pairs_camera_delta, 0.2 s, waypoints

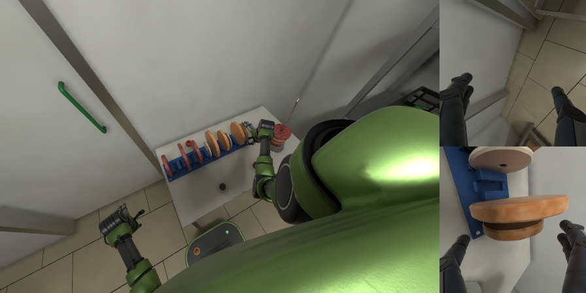R 191 -89 1029, -38 -19 91, -30 -90 -32, 126, tips 0 -80 141, 12 82 141, -12 81 142. L -486 381 803, -45 7 89, 54 81 21, 126, tips 0 75 145, 12 -74 147, -12 -74 147. Base. Head -29 56. Camera 922, 0 -56 -83

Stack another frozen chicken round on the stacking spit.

R: position x=-18 y=-9 z=+43 rotation rx=+0.0 ry=+0.1 rz=+0.7 thumb thumb_x=+0 thumb_y=-6 thumb_z=-2 index index_x=+0 index_y=+3 index_z=-1 middle middle_x=+0 middle_y=+4 middle_z=-1 | L: position x=+1 y=+0 z=+0 rotation rx=+0.0 ry=+0.0 rz=+0.0 | base forward=+0 left=+0 turn_left=+0.0 | head pan=+0.7 tilt=+0.3
